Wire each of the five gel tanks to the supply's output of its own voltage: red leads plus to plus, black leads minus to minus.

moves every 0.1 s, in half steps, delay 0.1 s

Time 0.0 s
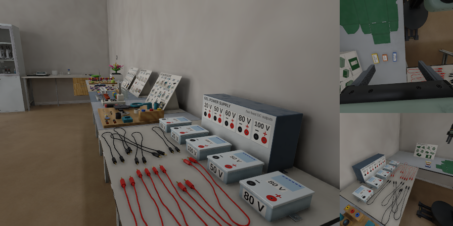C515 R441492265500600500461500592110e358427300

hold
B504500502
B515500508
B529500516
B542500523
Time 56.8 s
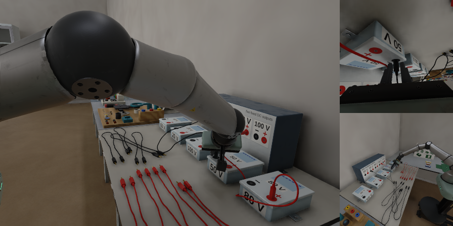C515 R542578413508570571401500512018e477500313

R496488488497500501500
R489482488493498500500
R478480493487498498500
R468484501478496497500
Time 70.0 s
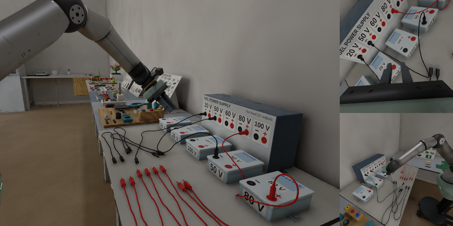C515 R502554459568573489454530416021e433474390

R449548454489534509500
R449552454488534511500
R448550456488536511500
R449550454488536511500
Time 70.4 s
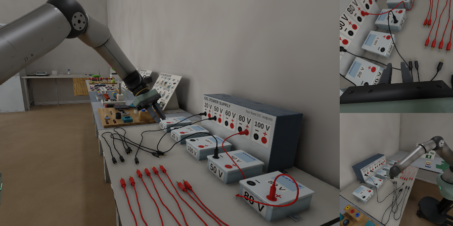C515 R490564449556575466432520430021e433479393

R450548455489534509500
R452548454487534508500
R452548454487536508500
R450548455489534509500
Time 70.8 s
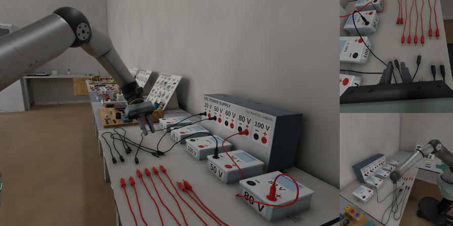C515 R480575439540575446414509449021e434484397

R456540461492530509500
R464534467493526507500
R475524476494518506500
R484516487495512504500
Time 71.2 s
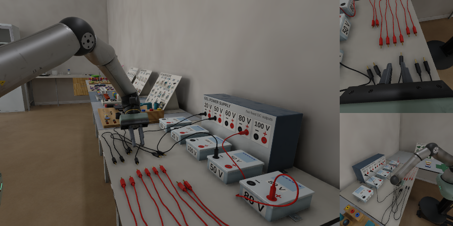C515 R471583430523572435405501469021e436489398

R492506494
hold
hold
hold
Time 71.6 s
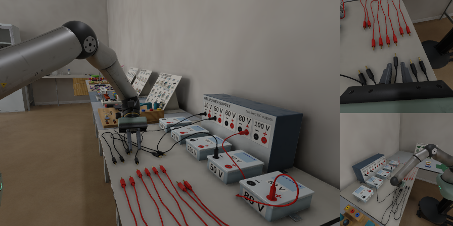C515 R469585429519572433404500472021e436489399

R503504495
R506510487
R510516478
R510522473
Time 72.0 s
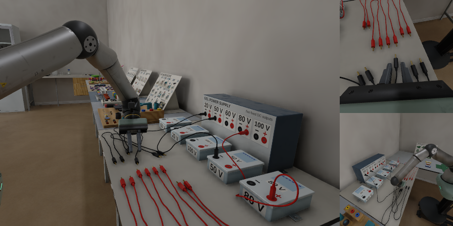C515 R470587427519572433404500472021e437489398

R509524479
R506524487
R503518495
R501512498
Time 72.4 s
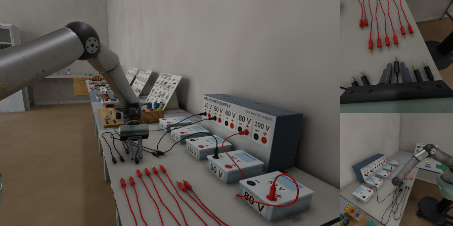C515 R472592423519572433404500472021e439491398

hold
hold
R500500500502502501478
hold
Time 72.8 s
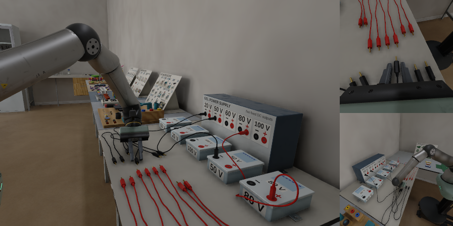C515 R472592423519572433404500473013e439491398

hold
hold
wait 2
R499492502
R501484503501500498500
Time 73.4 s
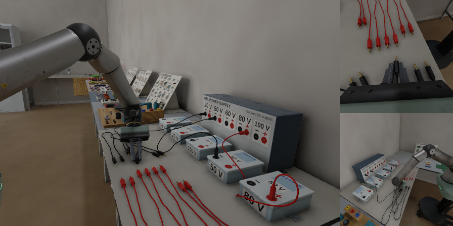C515 R472592423518572433404500473012e439491397

R506476509507502497500
R512472518513504499500e508478481
R516470530523508498500
R522474539530512498500
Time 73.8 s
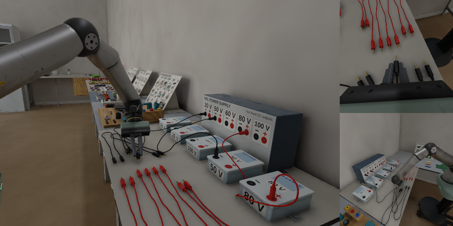C515 R473587426518577439403503475012e440486394

R525478545533512498500
R528480548535512497500
R527480549538512497500
R530480549538514497500
